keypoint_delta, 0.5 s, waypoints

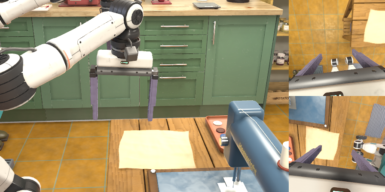R -53 398 798, -5 100 5, -100 -5 -5, 128. L -104 361 1122, 0 100 0, 20 0 -98, 128. Camera 1325, 0 40 92, 100 0 0

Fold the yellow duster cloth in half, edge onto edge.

R506490506513494479512509499 L500501500
